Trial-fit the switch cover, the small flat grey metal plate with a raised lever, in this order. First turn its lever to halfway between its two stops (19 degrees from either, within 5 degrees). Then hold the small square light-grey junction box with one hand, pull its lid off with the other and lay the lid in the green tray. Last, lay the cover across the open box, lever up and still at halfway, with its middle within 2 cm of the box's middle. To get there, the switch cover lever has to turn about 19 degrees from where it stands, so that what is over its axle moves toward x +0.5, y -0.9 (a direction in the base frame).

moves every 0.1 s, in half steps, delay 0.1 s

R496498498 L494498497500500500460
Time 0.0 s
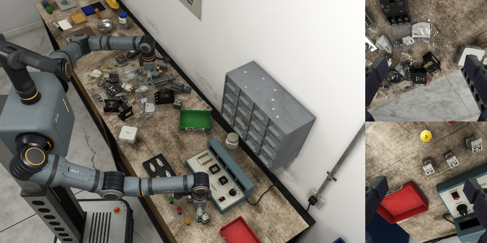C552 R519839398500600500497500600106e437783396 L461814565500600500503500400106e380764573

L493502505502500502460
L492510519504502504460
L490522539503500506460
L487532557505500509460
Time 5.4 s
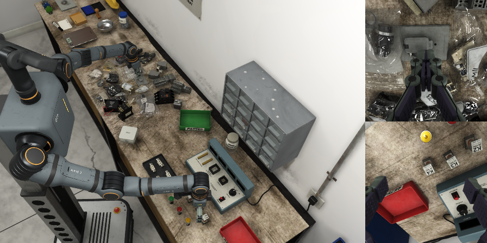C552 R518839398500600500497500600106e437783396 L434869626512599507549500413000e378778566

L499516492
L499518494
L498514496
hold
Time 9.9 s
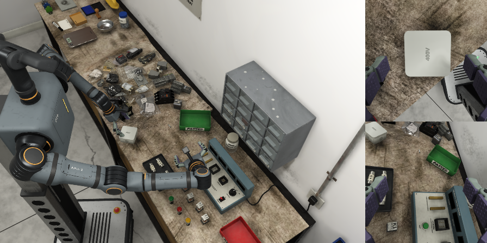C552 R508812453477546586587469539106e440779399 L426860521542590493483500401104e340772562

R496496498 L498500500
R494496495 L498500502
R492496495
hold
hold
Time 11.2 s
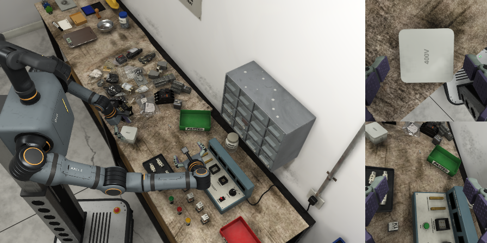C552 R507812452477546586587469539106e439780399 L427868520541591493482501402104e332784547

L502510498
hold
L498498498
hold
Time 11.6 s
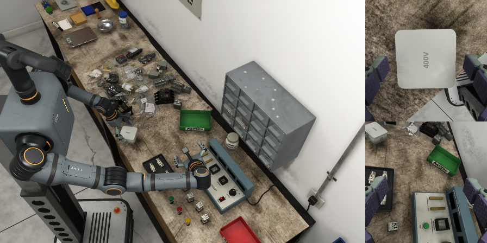C552 R507812453477546586587469539106e439780399 L428871520541591493482500402104e331787543

L498496500500500500466
L498498500
hold
hold
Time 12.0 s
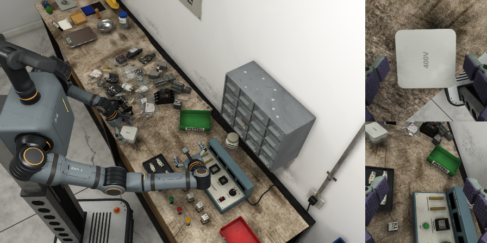C552 R507812453477546586587469539106e439780399 L428871520541591493482500402103e332787543

hold
hold
hold
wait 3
R498498500502502500500 L498480498
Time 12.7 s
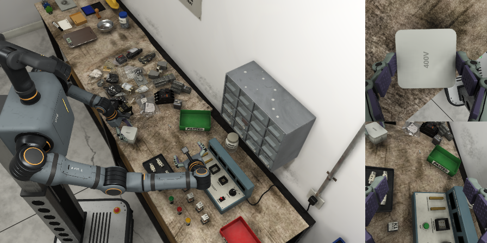C552 R507812453477546586587469539106e439780399 L428871520541591493482500402083e331787543

R498498504504504502500 L500460498
R499496510506508505500 L509436493500498500500
R501496516509510507500 L523422488500494500500
R502494520513514509500 L552414481
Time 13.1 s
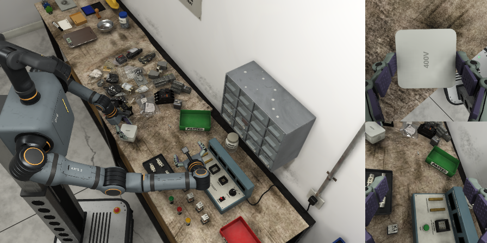C552 R508812454479544587588470536106e439780399 L428864519541591493483500402083e333783549

R502494522515518511500 L577410475
R502494520517520514500 L595412469500498500500
R502494518517520514500 L603416467
R502492518517518514500 L606418463498500498500
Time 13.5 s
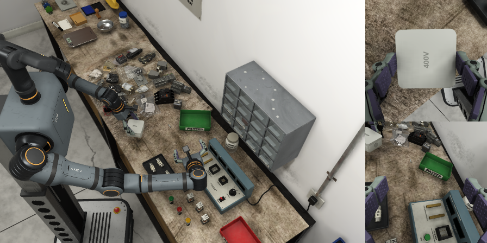C552 R508811458485535593593473525106e436784399 L441850516541591494485500401083e342787551

R503490516517516514500 L606420463
R503490516517516514500 L608420462
R503492514517516514500 L608422462498500500500
R503492512517516514500 L608424460
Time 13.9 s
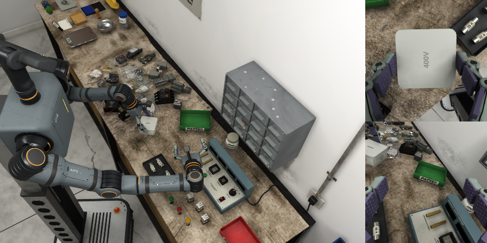C552 R509810461492525597597479513106e433788400 L460837510542591493485499401083e357807532

R503490510517516516500 L606422459
R501490510517516516500 L606422457500500500500
R501490510517516516500 L606422455
R501490508517514514500 L604422455
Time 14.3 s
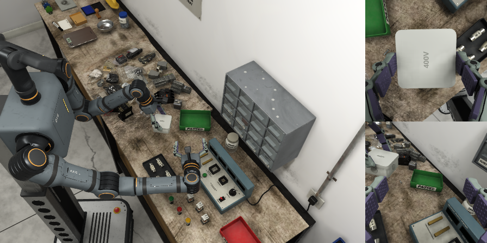C552 R510809463500515599599488502106e430791401 L479824503541591492485498401083e382814511

R501490506517514514500 L605422453500498498500
R502490504515512513500 L603422453500496498500
R502492502513510513500 L601424451500494498500
R500494502509508509500 L593430454502494498500
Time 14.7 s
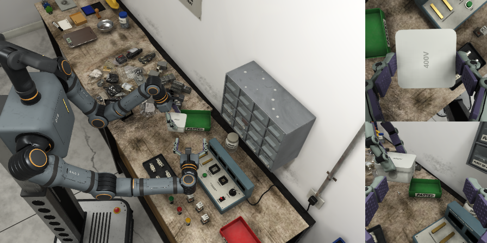C552 R511808464507507600600496493106e427795401 L497811496540591492486498401083e405808497

R500494500507506507500 L582438457502494498500
L565448466
L549460474500496498500
L528476484
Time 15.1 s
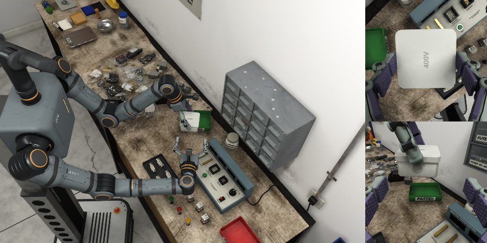C552 R512807464510503599600500490106e425796401 L510802489540591495488499401083e420797490

hold
hold
hold
hold
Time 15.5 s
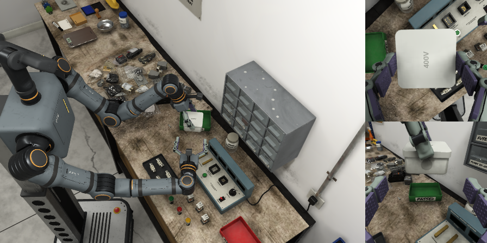C552 R512807464510503599600501490106e425796401 L514799487541591495489499401083e423794489

hold
hold
R498498502 L498500502
hold
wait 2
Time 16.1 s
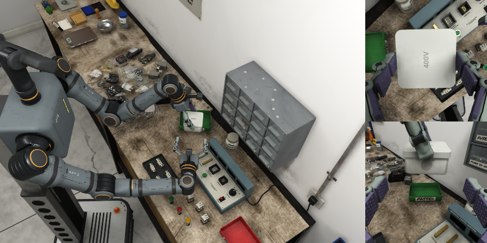C552 R512807465510503599600501490106e425796401 L514800487541591495489499401083e423794489

R496496500
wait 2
R499498514
R499500532
R501500552502502500500
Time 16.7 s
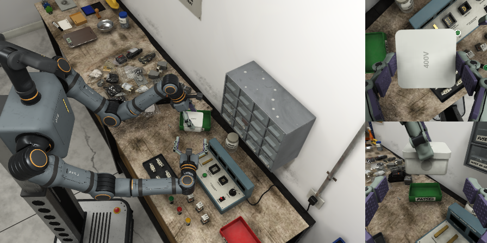C552 R512807465510503599600501490106e425796402 L514800487541591495489499401083e423794489

R504500565
R504500571
R504498571
R502500562
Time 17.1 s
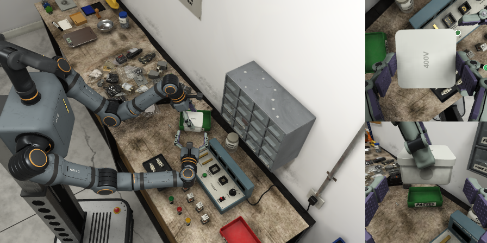C552 R513808475510502599599501490106e427793407 L514800487541591495490499401083e423794489

R503498553
R502500542
R501498532
R498498520
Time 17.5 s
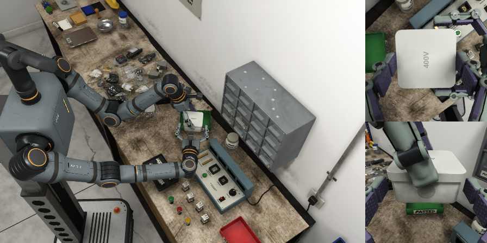C552 R514808484510502599599501490106e430789412 L514800487541591495489499401083e423794489

R495496510
hold
hold
hold
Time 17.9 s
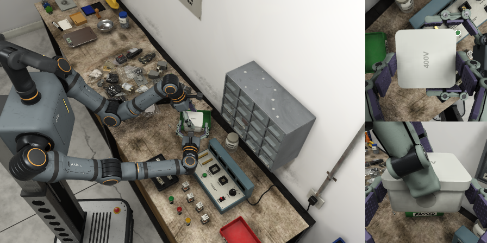C552 R514808488511502599599501489106e431787413 L514800487541591495489499401083e423794489

R496498498500500500460
hold
hold
hold
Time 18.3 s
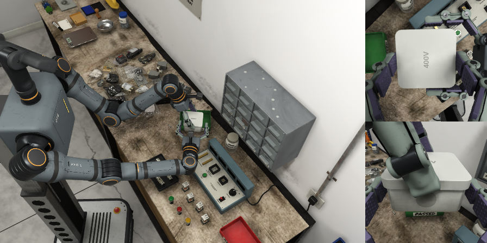C552 R514808488511502599599501489104e431787413 L514800487541591495489499401083e423794489

hold
hold
hold
R496496500
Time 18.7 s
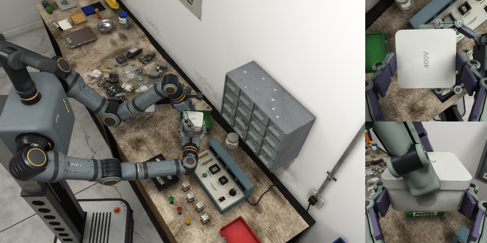C552 R514808487510502599599501490081e431787413 L514800487541591495489499401083e423794489

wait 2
L496490500
L496484500
L496478500
L496472500
L498466502500498500500
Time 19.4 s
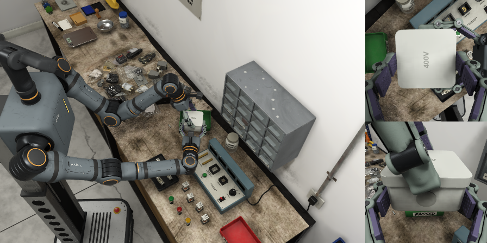C552 R514808488510502599599501489081e431787413 L514798488541591495489499401083e424793489

L502460504500498498500
L505456516498494496500
L509456533498490496500
L515468560497482494500
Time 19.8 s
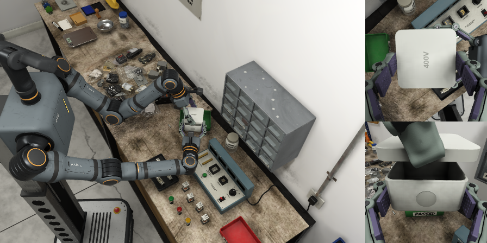C552 R515808488511502599599501489081e431787413 L514792488542591495491499400083e426791490

L521482582497474492500
L519508598495464491500
L514530606495458491500
L509556601495456493500
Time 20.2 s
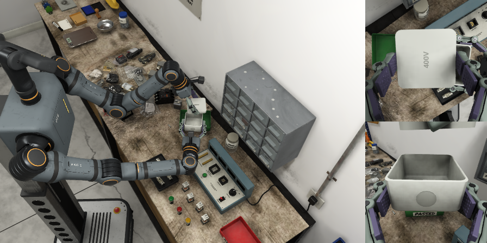C552 R515808488511502599599501489081e431787413 L517789500546589499504497400083e429790499

L503576595496456496500
L498590586496454498500
L497600580496454498500
L493608574498454498500
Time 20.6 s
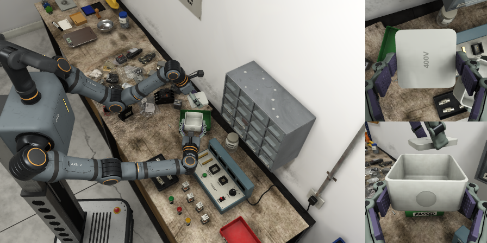C552 R515808488511502599599501489081e431787413 L519800517547588508530493405083e424794510

L492614568498456498500
L490620563498456498500
L491622557498456498500
L491624553498456498500
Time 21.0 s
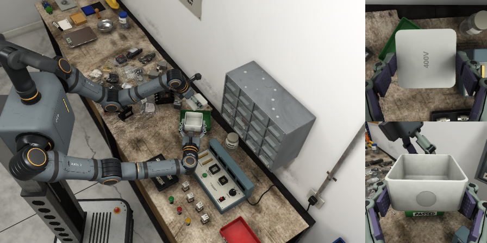C552 R515808488511502599599501489081e431787413 L518817528544588518551491414083e417799515

L490624547498456498500
L490624541496456498500
L491624537496456496500
L493614530496458496500
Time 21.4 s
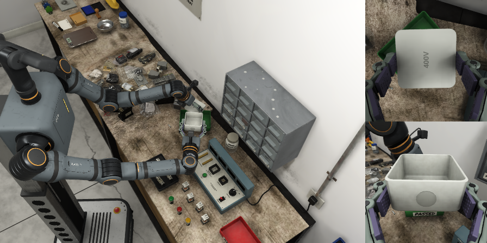C552 R515808488511502599599501489081e431787413 L517838538539588527571490431083e414801516

L496600522498462496500
L497576512498470496500
L497556506498478496500
L498530500
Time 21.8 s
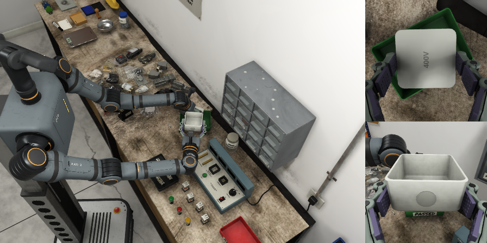C552 R515808488511502599599501489081e431787413 L517859545533588535587487452083e417799515

L498512498
hold
hold
L496496498
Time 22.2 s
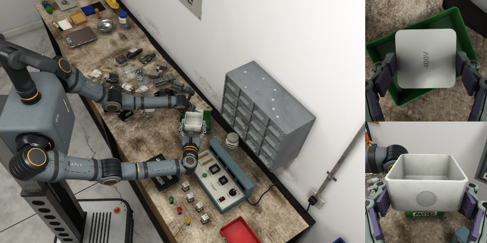C552 R514808488511502599599501489081e431787413 L517864545532588536589485457083e419798514

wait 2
L498512498
L498526500502502498500
L500540498
L498544498
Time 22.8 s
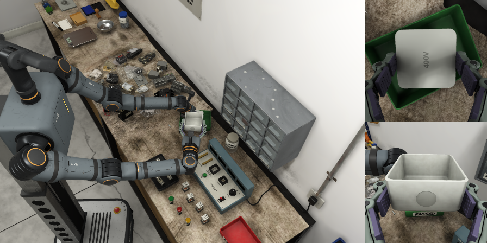C552 R515808488511502599599501489081e431787413 L517867545532587536589485456083e419798514

L498540498
L496534498
L496526498
L496520496
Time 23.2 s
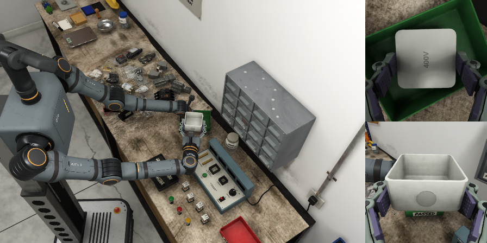C552 R515808488511502599599501489081e431787413 L517874545533587537589485456083e422795513

hold
L496502498500500500510
L494500497500500500508
hold
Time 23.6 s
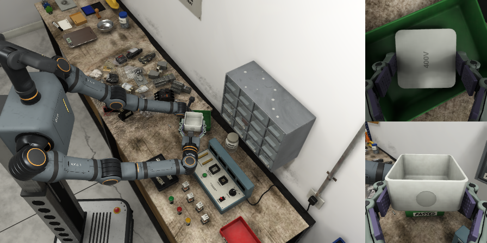C552 R514808488511502599599501489081e431787413 L517876545533587537588485456083e425793513

hold
hold
L496496500
hold
hold
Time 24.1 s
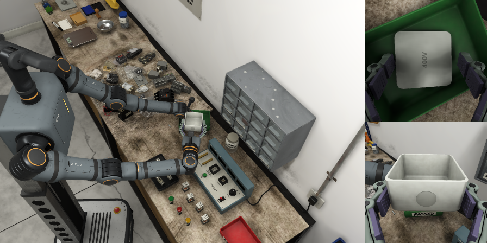C552 R515808488511502599599501489081e431787413 L517877545533587537589485456092e425793513

hold
hold
hold
L496480500
L496460500
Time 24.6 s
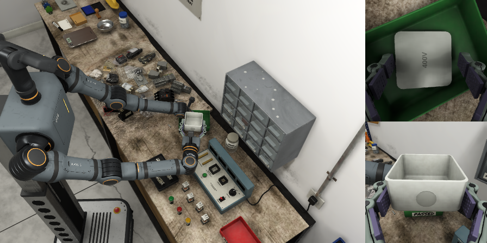C552 R515808488511502599599501489081e431787413 L517877545533587537589485456092e425793513

L496436498500502500500
L496420496500504500500
L495406489500512502500
L495398484498522504500
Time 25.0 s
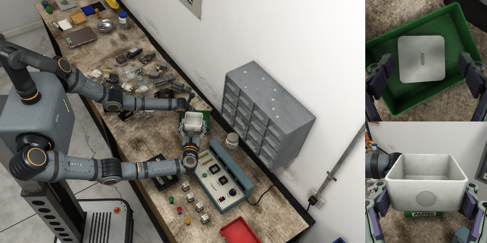C552 R515808488510502599599501490081e431787413 L517867545533587536588485455091e420797514

L496386478498532504500
L499378472499540506500
L499372466499544506500
L498370460499544506508
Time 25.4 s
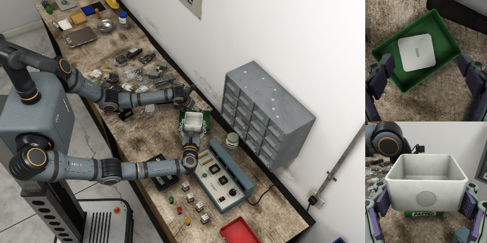C552 R515808488510502599599501490081e431787413 L517848541537588529578487439091e415801516

L496370455502544504500
L496370451502544502500
L495372445504546500500
L493374441504546500500
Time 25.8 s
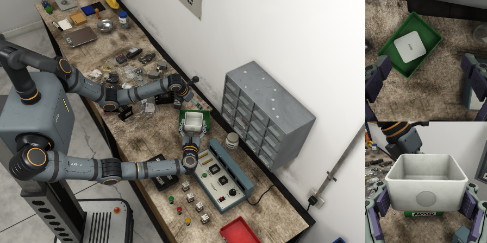C552 R515808488510502599599501489081e431787413 L517826534542589519560489421099e415800517

L492378433504546500500
L492382429506544501500
L491390421506544499500
L490396415508544499500
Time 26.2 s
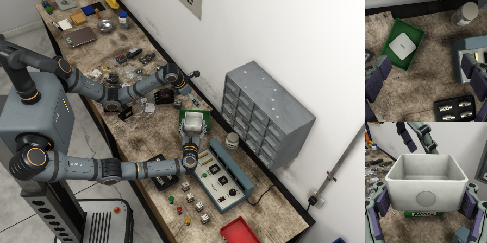C552 R515808488511502599599501489081e431787413 L516807523546588511538491408099e419798515

L489406405508544499500
L487420396510544501500
L486444386510544503500
L486468384507542507500
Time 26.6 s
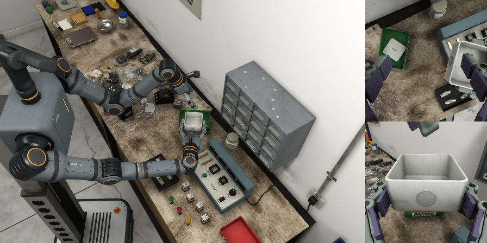C552 R515808488511502599599501489081e431787413 L514792508548588503513496401099e424795506

L488500392505536511500
L492524411501528512500
L497544440499518510500
L501550466499510506500
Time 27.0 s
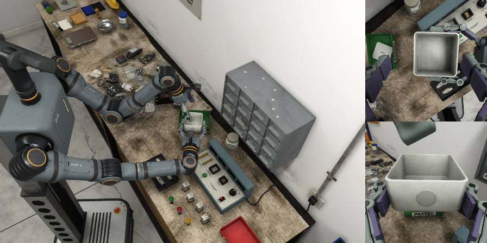C552 R515808487511502599599501489081e431787413 L513792490543590496493499400099e426792491

L503548486
L505540494
L502524498
hold
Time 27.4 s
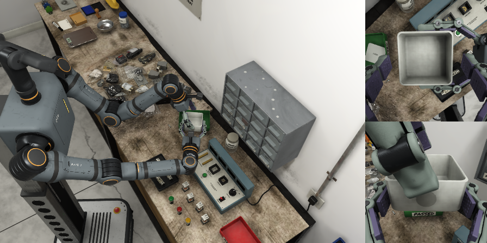C552 R515808488511502599599501489081e431787413 L514800487541591495490499401099e423794489

hold
hold
L496498500500500500468
hold
hold
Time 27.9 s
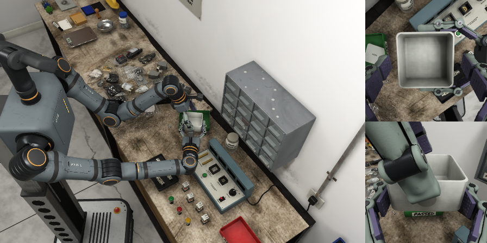C552 R515808488511502599599501489081e431787413 L514801487541591495490499401099e423794489

hold
hold
hold
hold
